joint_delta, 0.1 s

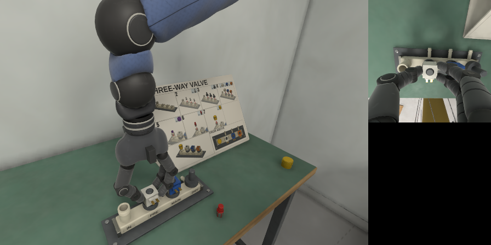R joints 101 20 -117 106 -68 4 -84, 697 -37 82, -1 -4 -100, -21 -98 4, 29, tips 0 -26 176, 15 25 177, -15 25 177. Torso joints 787. Base. Camera 412 152 439, 60 -66 -45, -73 -68 2

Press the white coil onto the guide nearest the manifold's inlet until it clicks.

R495499497497502497499485t500524490i500480493m500481493 B500500500
